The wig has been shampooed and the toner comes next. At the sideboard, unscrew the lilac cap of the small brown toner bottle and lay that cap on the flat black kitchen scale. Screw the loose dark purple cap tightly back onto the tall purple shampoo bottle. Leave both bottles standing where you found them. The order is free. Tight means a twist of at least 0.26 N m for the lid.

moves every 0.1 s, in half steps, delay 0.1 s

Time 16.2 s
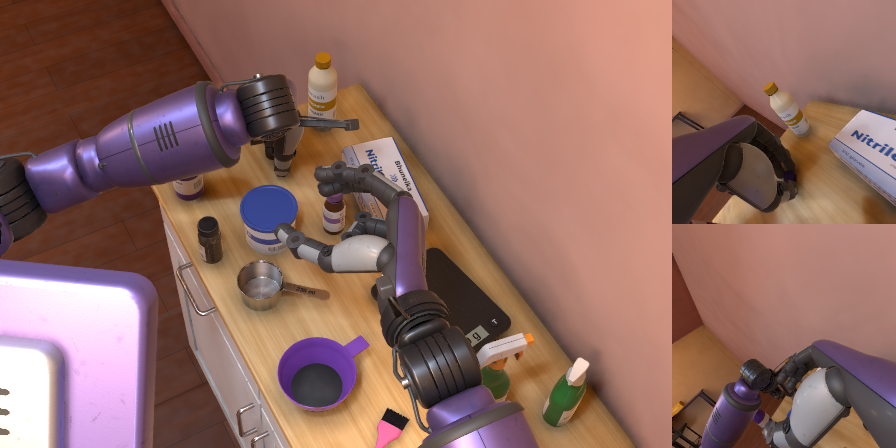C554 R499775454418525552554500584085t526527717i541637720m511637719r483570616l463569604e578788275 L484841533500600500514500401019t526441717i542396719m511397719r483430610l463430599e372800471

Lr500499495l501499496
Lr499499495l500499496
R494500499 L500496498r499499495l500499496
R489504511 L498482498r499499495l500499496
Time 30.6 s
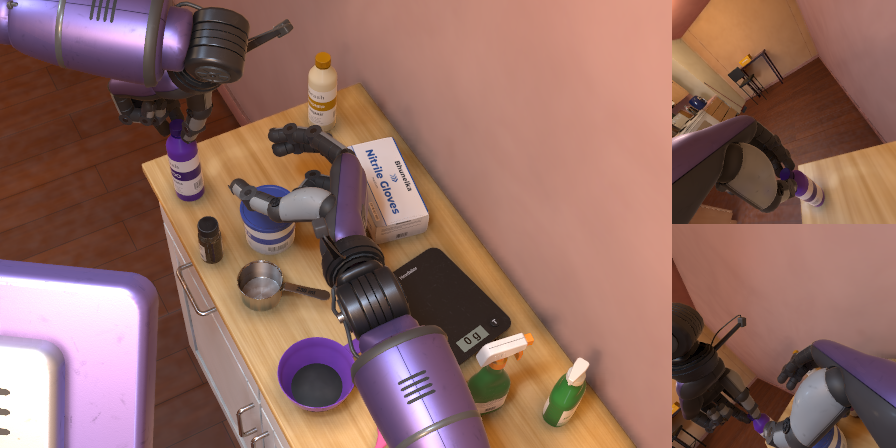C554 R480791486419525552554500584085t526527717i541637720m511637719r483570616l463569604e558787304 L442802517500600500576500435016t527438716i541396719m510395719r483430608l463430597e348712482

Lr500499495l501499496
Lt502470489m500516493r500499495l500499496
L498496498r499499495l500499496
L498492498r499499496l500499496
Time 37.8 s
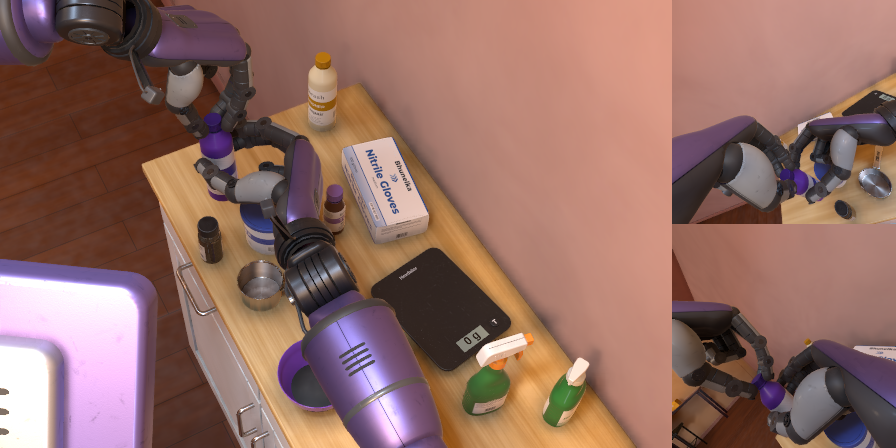C554 R462796497418526552554500584045t526545717i542616720m511617719r482575598l461573589e544785316 L459776498497600501418498443017t527439717i541397719m511396719r482425598l462427589e310723471

L496498498497540494500
Rt505536490 L496498498499538494500
L496498496500540496500t497470489i497517494m499514494
L496498496498542498500e519482508
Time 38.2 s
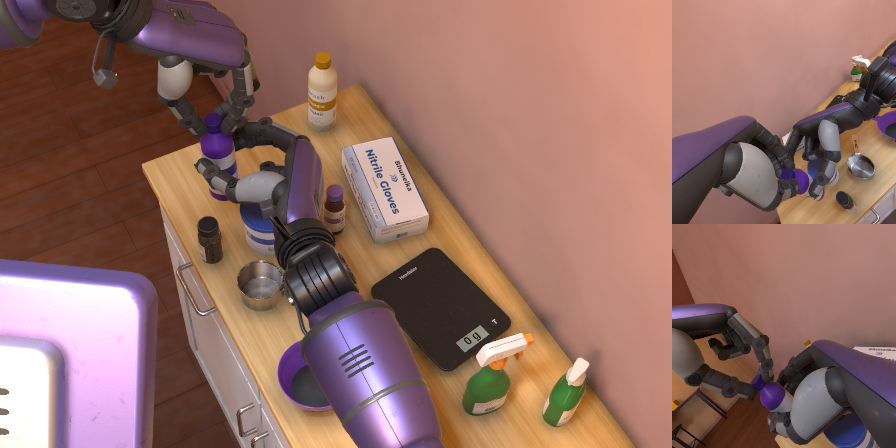C554 R462796497419526552554500584045t526544718i542615719m511615718r482575598l461573589e544786316 L459776498499600501404500471016t532439717i541395719m511399718r482425598l462427589e307727470

L498498498498540498500
Rt505538489i497483495m500487495 L498498498498540498500t492470489m500511495
L496498496498536500500
L496498496498520500500t488471489i497519493m500509495
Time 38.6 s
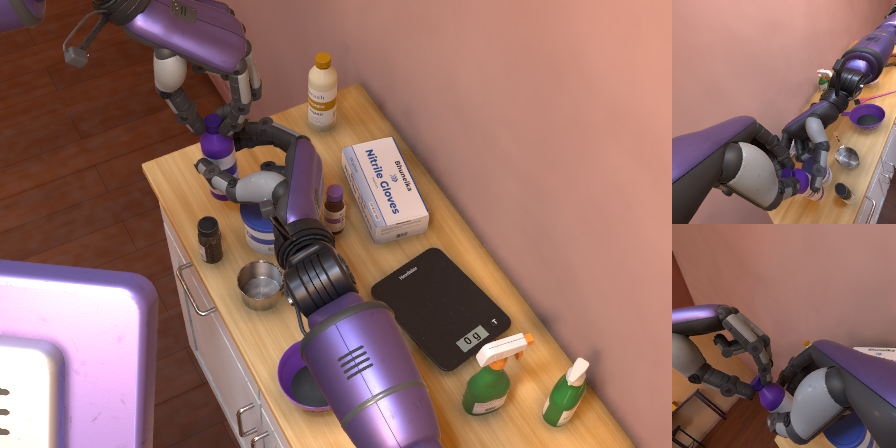C554 R463796497419526553555499584045t526543718i541614719m511615717r482575598l461573589e543788316 L459776498500600501400500500014t536438717i541394719m510401717r482425598l462427589e309726471

hold
R498496496500500500500 L498496496500500500500t485472489
hold
hold
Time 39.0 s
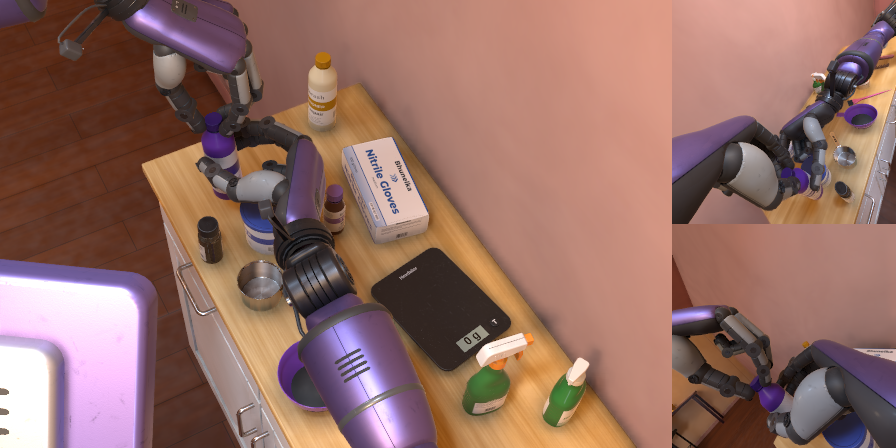C554 R463795498420526555556499583045t526543718i541613719m511614717r482575598l461573589e542790315 L459776499501600501400501501014t535438717i541394719m510400717r482425598l462427589e309726471

Lt484472489
hold
Ri498485496m499489497 L495500494500502502500t483472489
L495498494500488502500
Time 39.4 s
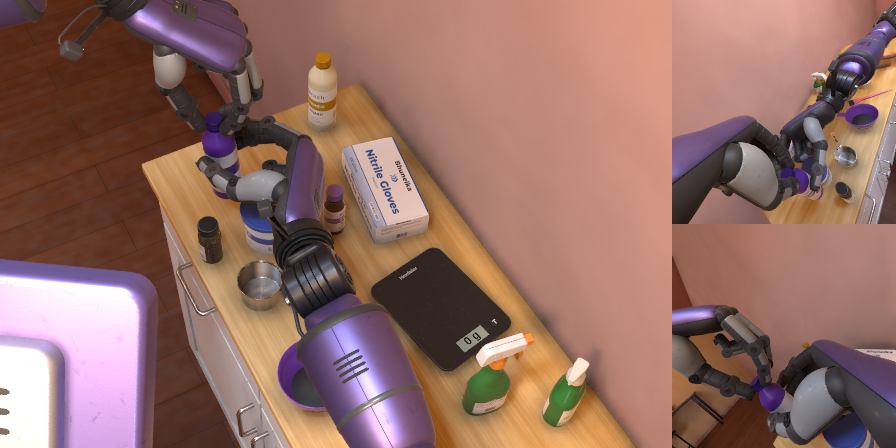C554 R463795498421526555557499582045t526543718i541614719m511614717r482575598l461573589e542790315 L459776499501600501400501500014t534438717i541394719m510400717r482425598l462427589e308726471

L495498494498474502500t482472489m501509496
L495498492500464502500
R493500493 L495500492500464502500
L495500494500478502500
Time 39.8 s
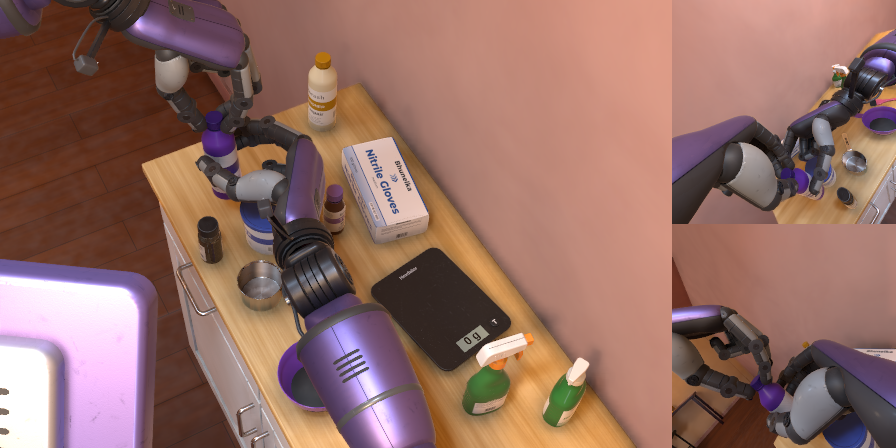C554 R463795498420526555556499583045t527543718i541614719m510614718r482575598l461573589e542790315 L459776498501600501404501473016t528438717i542395719m510397718r482425598l462427589e306728470

L496498496500494502500i497518494m500513495
hold
hold
R500496496500500500500
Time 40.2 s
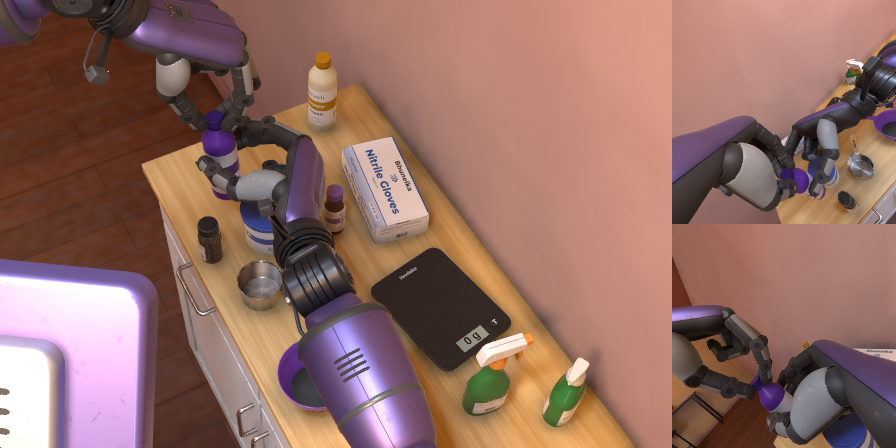C554 R463795498420526554556499583045t527543718i541614719m510614717r482575598l461573589e542790315 L459776499501600501405501469016t526438717i542395719m511397719r482425598l462427589e306728470

hold
hold
hold
hold
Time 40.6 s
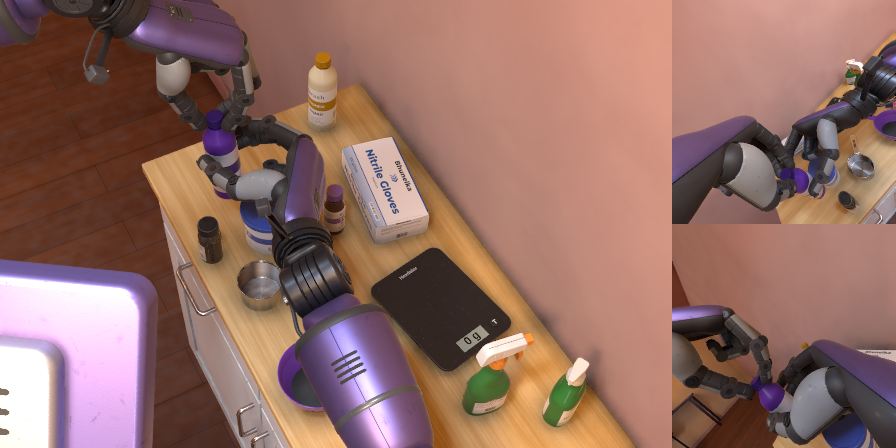C554 R464795498421526556557499582045t527543718i541614719m510614717r482575598l461573589e541791315 L459776499501600502405502469016t526438717i542395719m510396719r482425598l462427589e306728470

Rt503528493i498488497m500492498
Rt501508498i500497499m500498499
Rt500499500i500501500m500501500l500500501
Rt500499500i500503500m500503500r501500500l499500500
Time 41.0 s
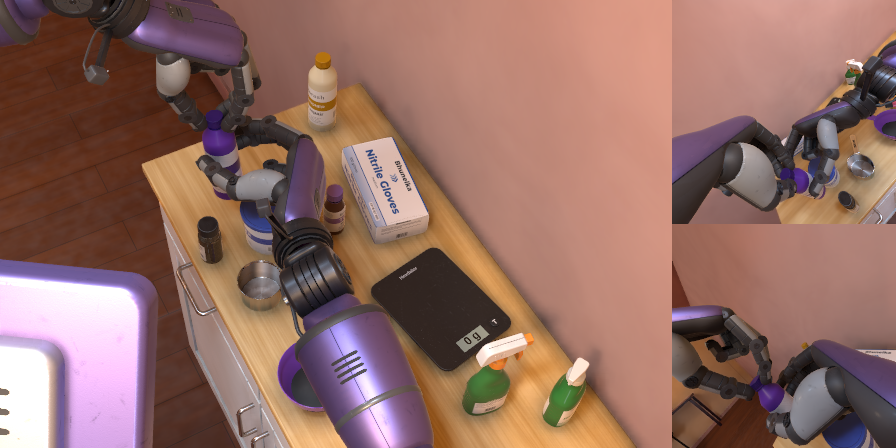C554 R464795498421526556557499582049t527539719i541614719m510614717r482575598l461573589e541791315 L459776499501600502405502469016t524438717i542396719m511396719r482425598l462427589e306728470

Rt500499499i500505500m500504500 L495500494t493473489i497516494m500515493
Rt500500499i500506500m500505500r501500501l500500501 Lt499472489i497512495m500517492
Rt500495498i500513500m500513501r500497507l501497505
Rt499494499i500513501m500513502r500498506l502495507 Lt504471489i498509497
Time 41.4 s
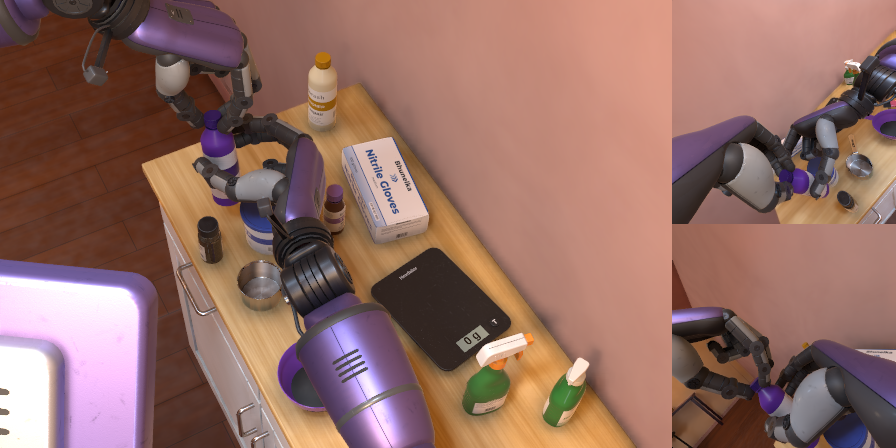C554 R464795498421526555557499582063t527534718i541623719m511623718r483573601l460572591e542790315 L459776498501600501405501470015t515438716i541401717m512393719r482425598l462427589e306728470

Ri500509500r500497511l501499506
Rt499499500m500504501r500498508l501500503 Lt509473491m498520491
Rt500501500r500499508l501500503
Rt500502500r499500504l501500503 L498496498t509472491i498509497
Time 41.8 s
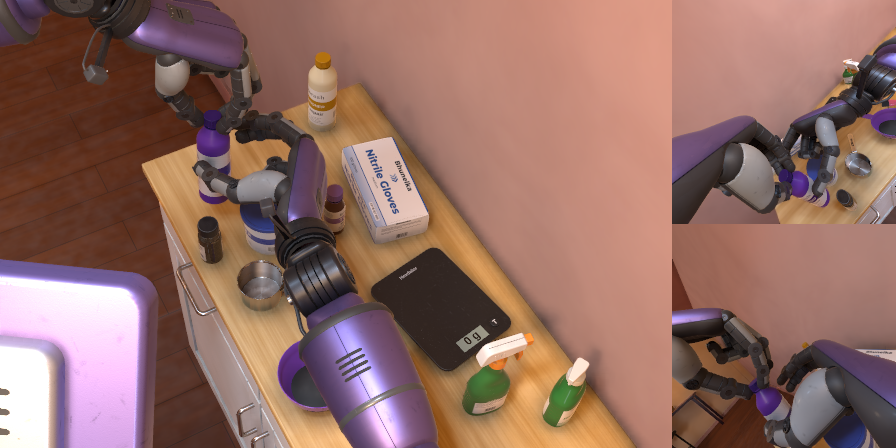C554 R464795498420526555556499583077t526529717i541632719m511632719r483570612l462570598e542789315 L459776498500600501404500470015t516438716i541401717m512393719r482425598l462427589e306728470

Rr499500503l501500503
Rl501500503 Lt509472491
R497498492t500501500l501500503 L496496500
R508494481500496500500l500499502e532456499 L485498509
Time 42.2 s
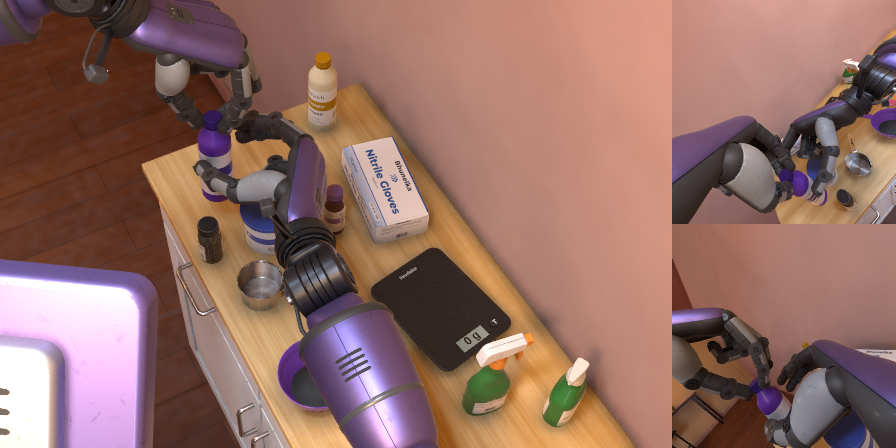C554 R464795498420526555556499583075t526531717i541632719m511632719r482570615l463570602e543789315 L459776498500600501404500471016t519438716i542399718m511394719r482425598l462427589e306728470

R527490467l500499502e555442487 L470502523t507471490i497512496
R556484453l501499502e573444469 L456506540
R569482439498498498500e586444454 L444510551
R576486431496498496500e585452446 L439522558t507470490m499518493
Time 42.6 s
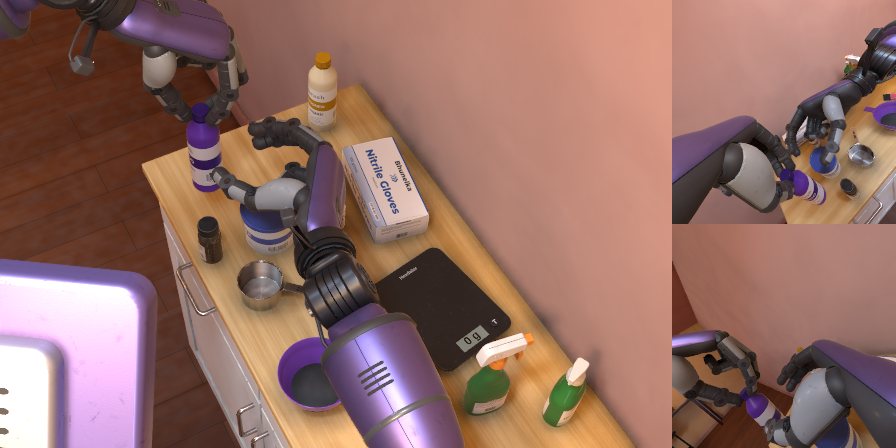C554 R477792489421527556558499582075t526531717i541632719m511632719r482570615l463568604e555786307 L450779507500600501404501471016t521439716i542398718m511395719r482425598l462427589e301733467

R574488429496498496500e583452440 L441536554
R572492427495498494500e581444438 L455560538
R571498425495498494500e578438437 L474576520i496515494
R573498425493498495500 L487572509
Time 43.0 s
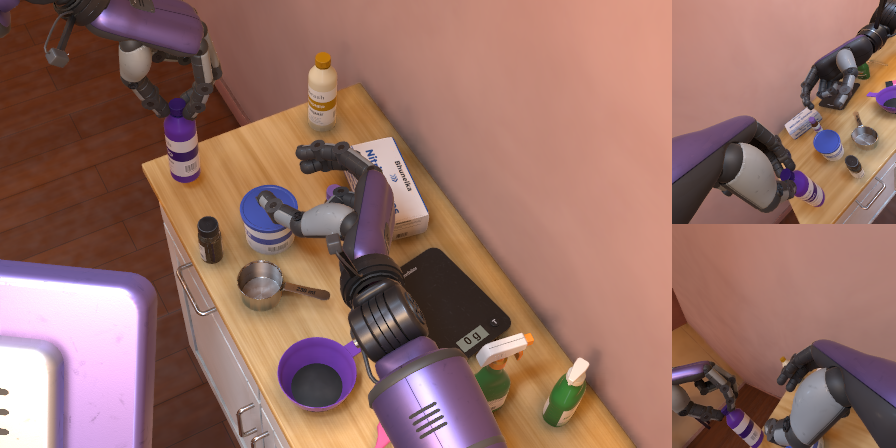C554 R496790474425531559561499579075t526531717i541632719m511632719r482570615l463568604e570785291 L441791516500600500404500471016t524439717i542397719m511397719r482425598l462427589e295741464

R574500427493498495500 L494554503
R568498429493498493500 L498534496
R562498436493498493500 L497522494
R546500452 L498514496
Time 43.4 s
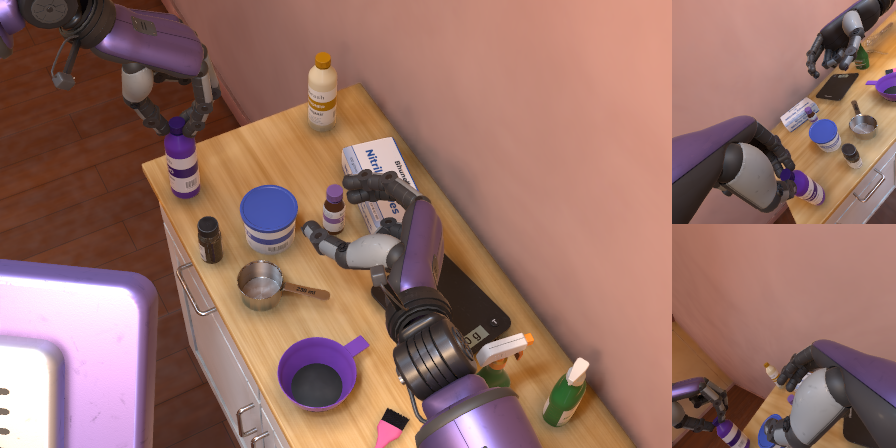C554 R513789460429537560564499576075t526531717i541632719m511632719r482570615l463568604e582779275 L440801517500600500404500471016t524439717i541397719m511397719r482425598l462427589e294742463

R527502469496496498500 L498510498
R509500485 L500506498
hold
R496500496498498498500 L498500496t505469489m499515493
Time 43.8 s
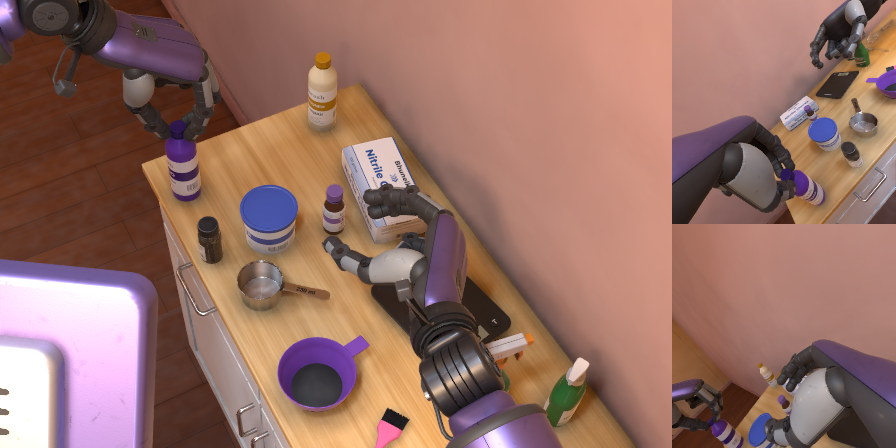C554 R518790456428538559563500577075t526531717i541632719m511632719r482570615l463568604e586775271 L440802517500600501404500471016t524439717i541397719m511397719r482425598l462427589e294743462

hold
L498498498
hold
hold
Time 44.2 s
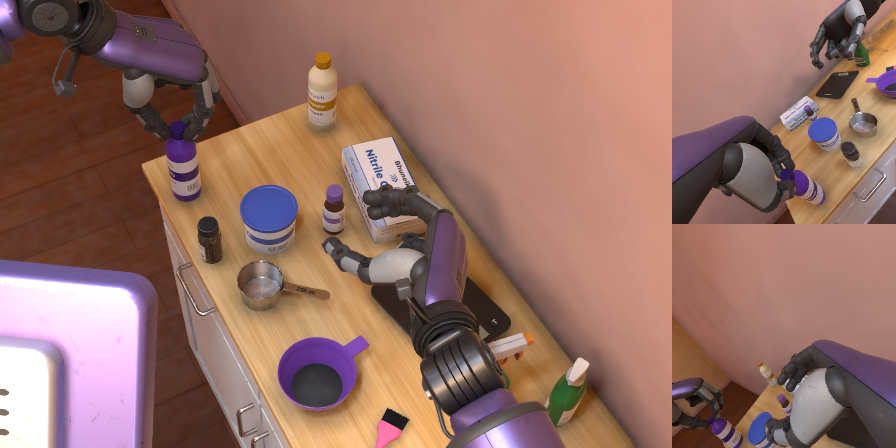C554 R518790456428539558563500578075t526531717i541632719m511632719r482570615l463568604e586774271 L440802517500600501404500471016t525439717i541397719m511397718r482425598l462427589e294743462

hold
L498496498
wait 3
L498498498t504472490i497514495m499513494r501499499l499500500
L498502498t502487497i499506498m500506498r501500500
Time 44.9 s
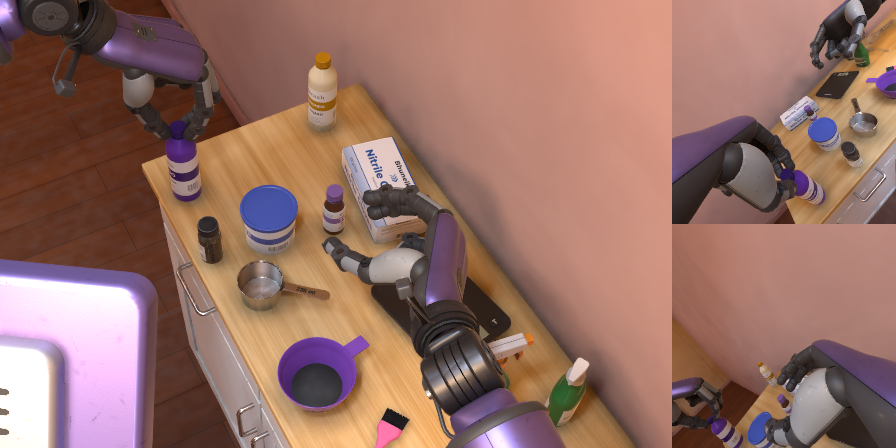C554 R518790456428539558563500578075t526531717i541632719m511632719r482570615l463568604e586773271 L440802517500600501404500470016t525439717i541397719m511397718r482425598l461427589e294743462

Lt500501500i500499500m501500500
R496500498 L498500496500498500500t500502500i500498500m500498500
Lt499502500i500497500m500497500
L498498498t500503500i500496500m500496500
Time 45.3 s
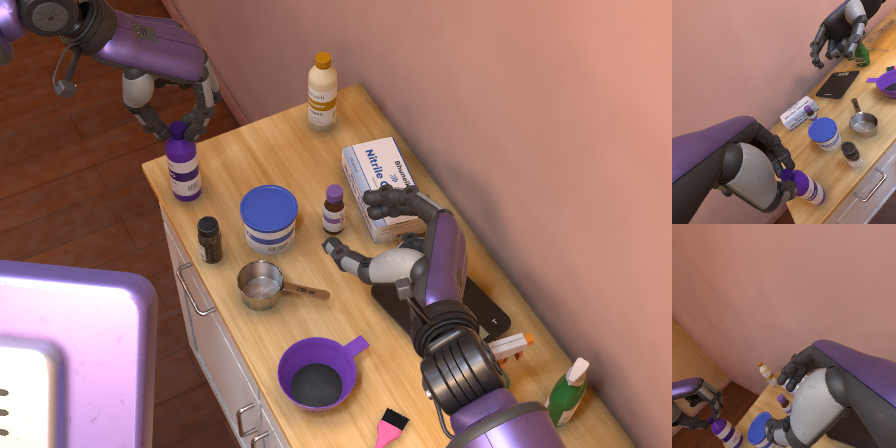C554 R518790456429539558563500577075t526531717i541632719m511632719r482570615l463568604e586774271 L440802517500600501405500470021t526442717i542395719m511396718r483425598l460427589e294743462

L498480498t500510500i500490500m500489500r500503504l501503504
L502460498500502500500t501511500i500490500m500488500r500503511l500501506
L525448490500508500500m500492501r500501508l501502510
L550450481500516500500r500501505l501502507
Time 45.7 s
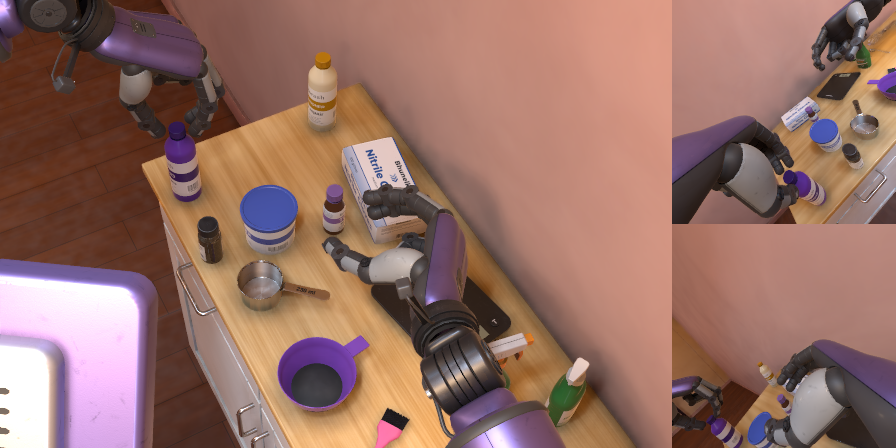C554 R518790456428539558563500578075t526531717i541632719m511632719r482570615l463568604e586773271 L441797517500600501404501471042t526452717i542384719m511384718r483428606l460429594e296741464

L578474477500524502500r500501504l501500504
L594498471500528502500l501500503
L600512469500528500500i500500501r499500504l501500503e611422552
L600512469500528498500r499500504
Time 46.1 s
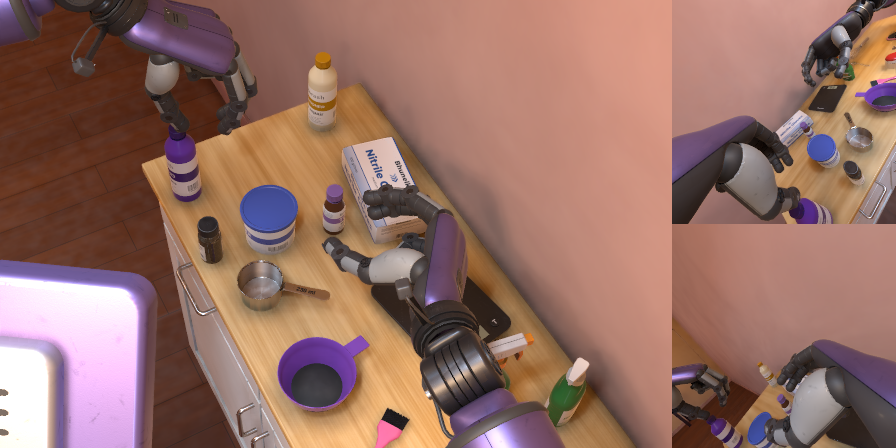C554 R518790456429539558563500577075t526531717i541632719m511632719r482570615l463568604e586774271 L458794511498600500401498489045t526454717i542383719m511382719r483429611l462430601e312727473

L600506469501528494500r500500504l501501502
L602508469501528494500
L600512469501526494500l501501501
L602512469501526494500e627474528
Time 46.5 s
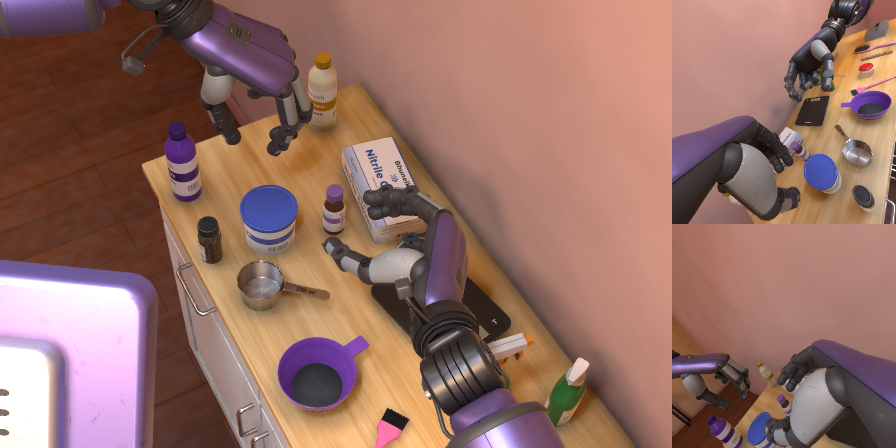C554 R518790456429539558563500577075t526531717i541632719m511632719r482570615l463568604e586774271 L480796505498600500401498513045t526454717i542383720m511382719r483429615l462432604e335717480

L599510467501526494500e631482524
L598510469501526494500e632496520
L580522475501522494500e618508515
L558534481501514494500
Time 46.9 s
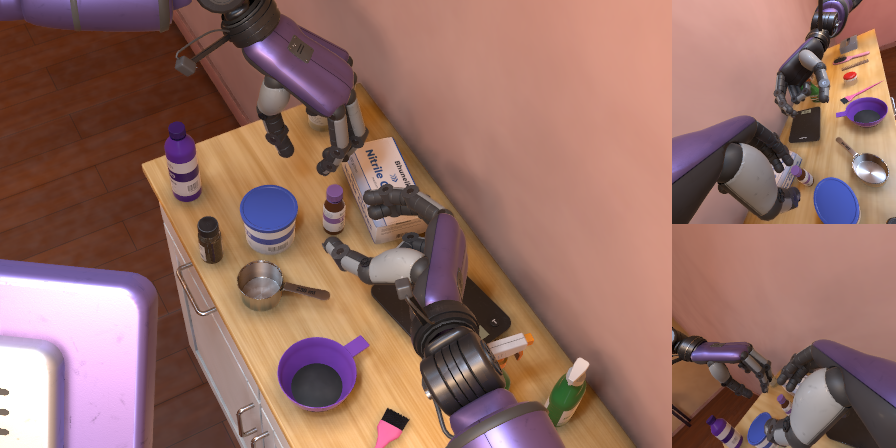C554 R518790456429539558563500577075t526531717i541632719m511632719r482570615l463568604e586774271 L502799499498600499406498534045t526454717i542383720m511382719r483429616l463432604e358714483

L529536489501506494500
L506534495
L496520498
hold
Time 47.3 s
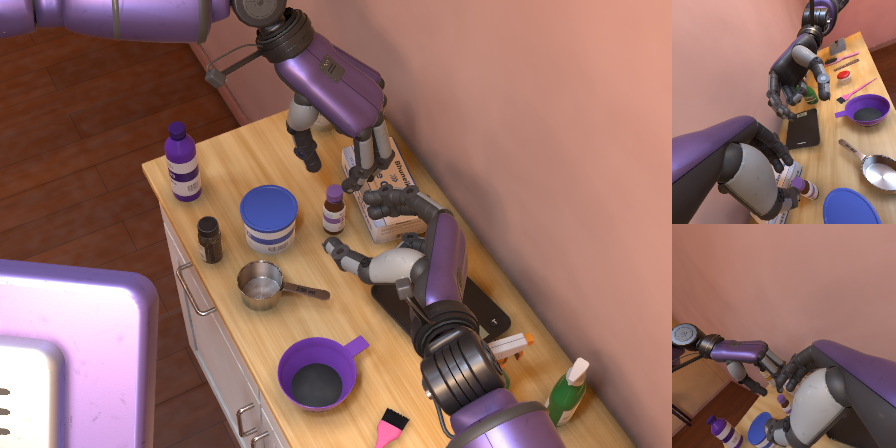C554 R518790456429539558563500577075t526531717i541632719m511632719r482570615l463568604e586774271 L508807497498600500408499538045t526454717i542383720m511382719r483429616l463432604e362717484

hold
L498496498
L498500498t500497501i500503500m500503500
L500514500t500498500i499503499m500502499r499500499
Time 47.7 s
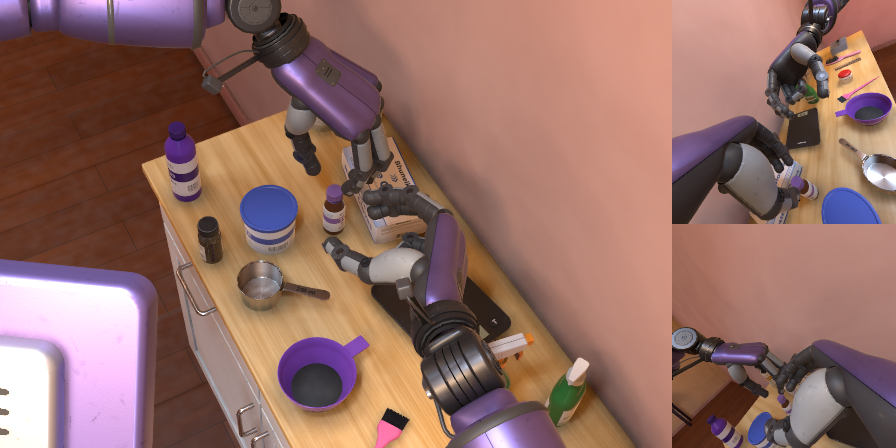C554 R518790456428539558563500578075t526531717i541632719m511632719r482570615l463568604e586774271 L508807497500600500407500538045t526454717i542383720m511382719r483429616l463432604e361717484

L500530500t501490498i499507498m500506498r499500496l501499497
L500542498t500497499i500502499m500502499r499500500l501500500e539520504
L498546498t500493499i500503500m500503500r500500497l500500497e539520504
L496536498t500490498i499504499m500504499r500500495l501499496
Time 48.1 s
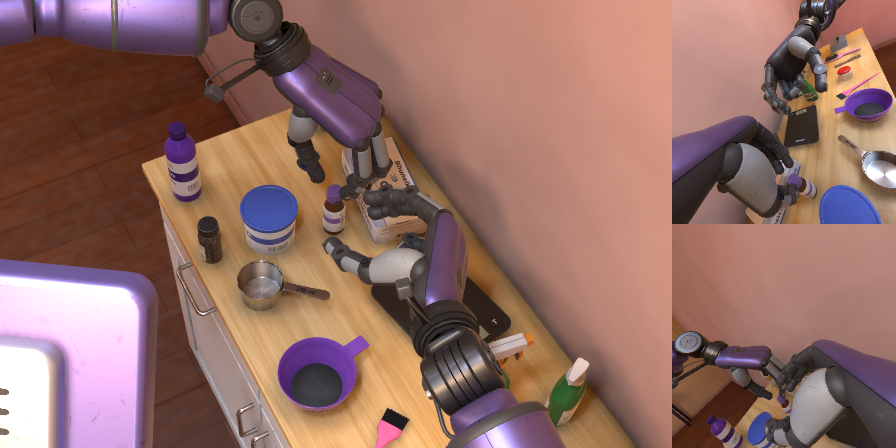C554 R518790456429539558563500577075t526531717i541632719m511632719r482570615l463568604e586774271 L509814497500600500407500538033t527447716i541389718m511387718r482430614l463432603e363720485

L496524498t499504501i500497501m500498501r500500502l500500502
L498510498r500500504l500500503
Ll500500503
Lr500500501l501500501
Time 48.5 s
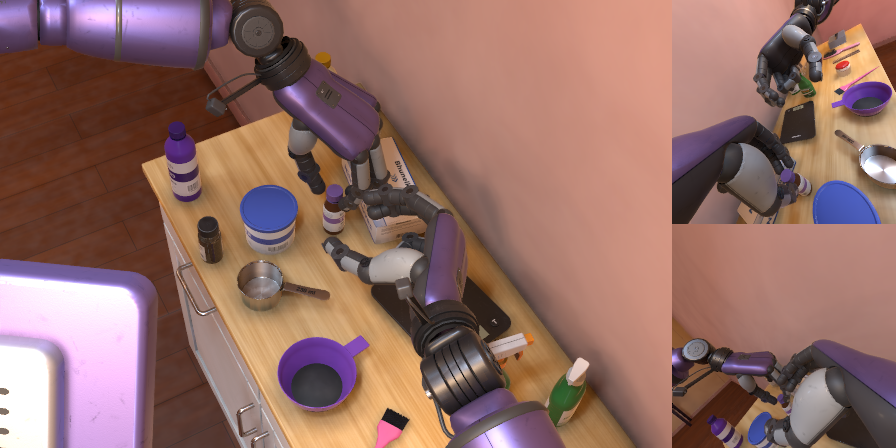C554 R518790456429539558563500577075t526531717i541632719m511632719r482570615l463568604e586774271 L508819497500600500407500538037t526449717i541386719m511386719r482430615l462431603e363722485

hold
Lt501496500i500504500m500504500
Li500505500
Lt500496500i500505500m500505500
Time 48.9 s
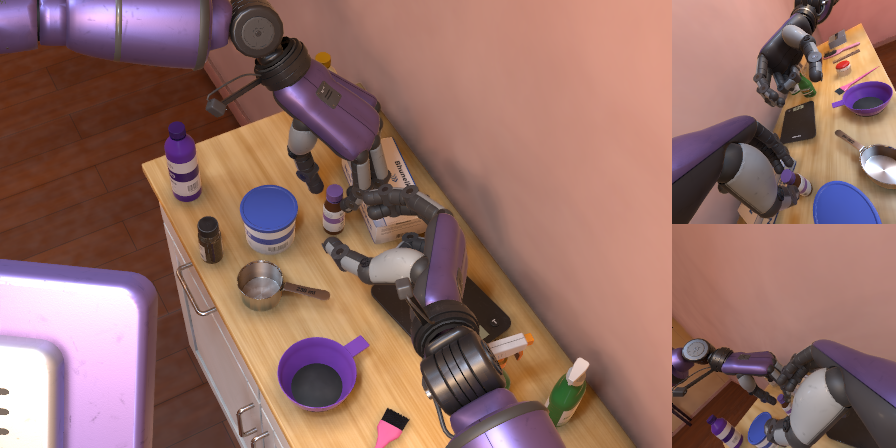C554 R518790456428539558563500578075t526531717i541632719m511632719r482570615l463568604e586774271 L508819497500600500407500538034t526448717i541388720m511388719r482430615l463431604e363721485

Lt500497500i500505500m500505500
Lt500497500i500505500m500505500
Lt500497500i500505500m500505500
Lt500497500i500505500m500505500
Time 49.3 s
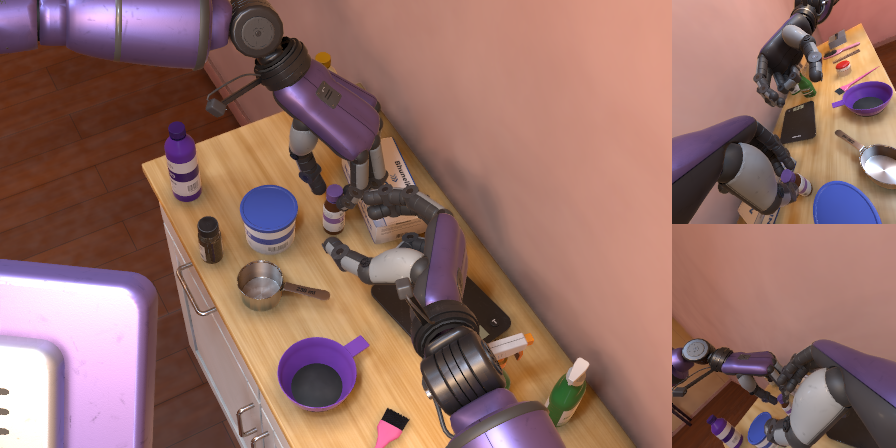C554 R518790456428539558563500578075t526531717i541632719m511632719r482570615l463568604e586774271 L509819497500600500407500538023t526444717i541395720m511394719r482430615l463431604e363721485

Lt500501500i500506500m500505500
Lt500495499i500503499m500502499
Lt502480494i498507496m500507496r500499496l501499496
Lt503467489i497512495m499512494r500500495
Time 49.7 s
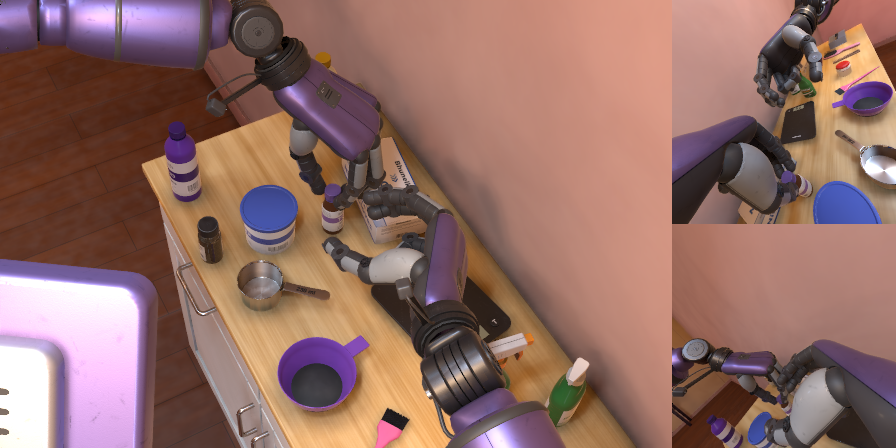C554 R518790456428539558563500578075t526531717i541632719m511632719r482570615l463568604e586774271 L509819497500600500407500538020t526444718i542399719m511397719r482430615l463431604e363721485

Lt503466488i497515494m499515493r500500495l501499496
Li497516495r500500495l501499496
Li497517494m499516493r500499495l501499496
Lr500499495l501499496
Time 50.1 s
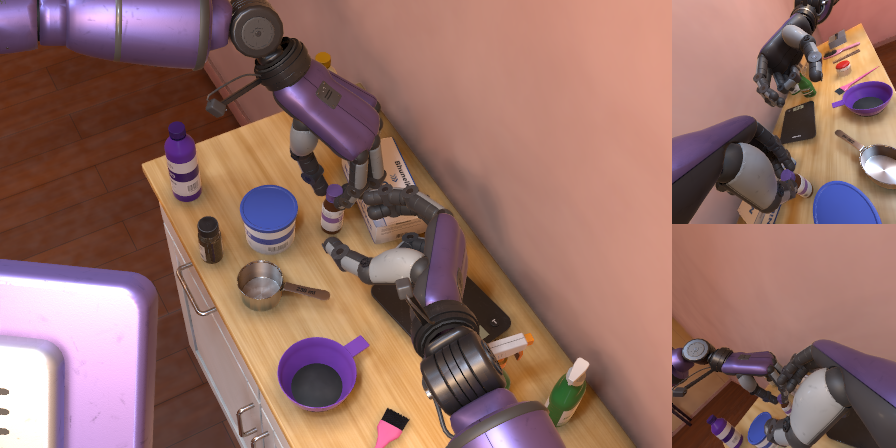C554 R518790456428539558563500578075t526531717i541632719m511632719r482570615l463568604e586774271 L509819497500600500407500538016t527440716i541398719m511397719r483429608l463430598e363722485

Lr500499495l500499496
hold
Rt500504500i500497500m500496500 L498494498r499499495l500499496
Ri500496500m500495500 L498478496
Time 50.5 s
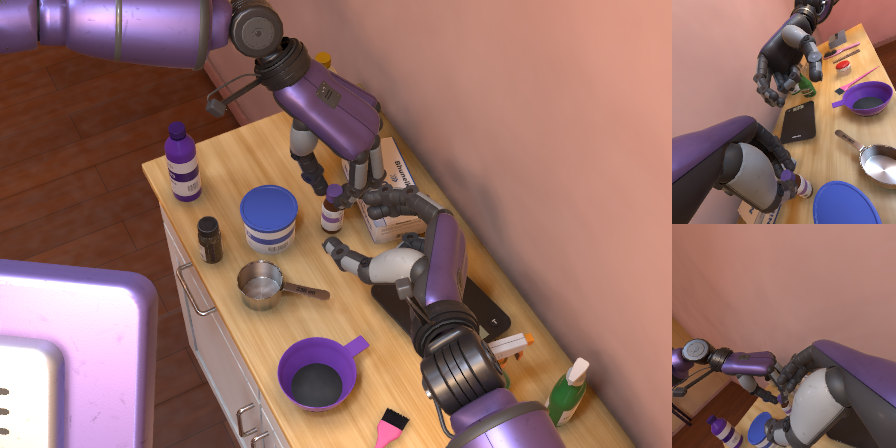C554 R518790456428539558563500578075t526531717i541632719m511632719r482570615l463568604e586774271 L509819497500600500407500538016t527440717i541398719m510397719r483429603l462428593e363721485

Rt500504500i500496500m500495500 L496456496r499498497l500499497
Rt500504500i500496500m500495500 L496428496e526480498
R494500499i500496500 L495412492r500497498e526470496
R493508511t500503500i500496500 L495406486e526470496
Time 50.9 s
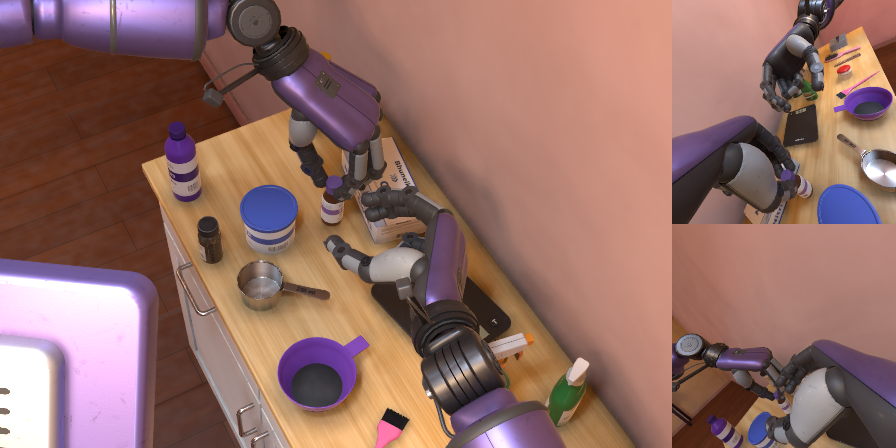C554 R518790456428539558563500578063t527537717i541626719m511625719r482570615l463568604e586773271 L508808497501600500407501538016t527440717i541398719m510397719r482427599l461427589e360717484

R488518527t500501500i501500500 L490414479e522474496
R480532548500502500500t500508499i500497500m500495499r500501497l500500497 L483436465e514482497
R476540563t500502500i500499500m500499500r500501500l500500499 L478460454e508486497
R476546568500506498500t500507499i499496500m500496499r500501497l500500497 L477478452e510492499
